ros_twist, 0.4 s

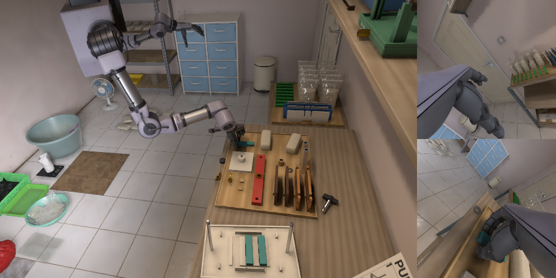R 503 -268 26, 20 -12 -97, 46 89 -2, 36, tips 15 21 124, 23 72 125, 5 72 125, -11 40 66, -27 37 59. L 499 380 347, 43 0 -90, -90 0 -43, 96, tips 15 12 123, 26 -105 124, 5 -106 125, -16 -106 122, -40 -102 103. Base. Camera 123 -1271 872, 19 77 -61, 95 -30 -8

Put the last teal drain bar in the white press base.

right_twist: {linear: {x: 0.000, y: 0.000, z: 0.000}, angular: {x: 0.00, y: 0.00, z: 0.00}}
right_gripper: {position: 0.023}
right_thumb: {thumb_x: 0.000, thumb_y: 0.016, thumb_z: 0.000}
right_index: {index_x: -0.002, index_y: -0.020, index_z: 0.000}
right_middle: {middle_x: 0.000, middle_y: -0.017, middle_z: 0.000}
right_ring: {ring_x: 0.000, ring_y: 0.000, ring_z: 0.000}
right_little: {little_x: 0.000, little_y: 0.000, little_z: 0.000}
left_twist: {linear: {x: 0.000, y: 0.000, z: 0.000}, angular: {x: 0.00, y: 0.00, z: 0.00}}
left_gripper: {position: 0.096}
left_thumb: {thumb_x: 0.000, thumb_y: 0.000, thumb_z: 0.000}
left_index: {index_x: 0.000, index_y: 0.000, index_z: 0.000}
left_middle: {middle_x: 0.000, middle_y: 0.000, middle_z: 0.000}
left_ring: {ring_x: 0.000, ring_y: 0.000, ring_z: 0.000}
left_little: {little_x: 0.000, little_y: 0.000, little_z: 0.000}
cmd_vel: {linear: {x: 0.000, y: 0.000}, angular: {z: 0.000}}
